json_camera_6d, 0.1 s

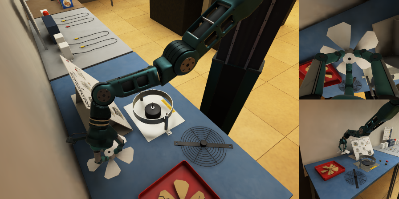R -148 192 636, 4 69 72, 30 -70 65, 28, tips 0 -21 152, 19 11 152, -20 12 152. Base. Camera 717, -4 -69 -72
{"arm": {"position": [-0.148, 0.192, 0.636], "rotation": [-0.954, -0.183, 0.236, 0.295, -0.698, 0.653], "gripper": 0.028, "thumb": [0.000, -0.021, 0.152], "index": [0.019, 0.011, 0.152], "middle": [-0.020, 0.012, 0.152]}, "base": [0.000, 0.000, 0.000]}

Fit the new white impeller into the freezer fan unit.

{"arm": {"position": [-0.147, 0.188, 0.632], "rotation": [-0.954, -0.183, 0.236, 0.295, -0.697, 0.653], "gripper": 0.013, "thumb": [0.000, -0.001, 0.142], "index": [-0.007, -0.003, 0.136], "middle": [0.006, -0.003, 0.136]}, "base": [0.000, 0.000, 0.000]}
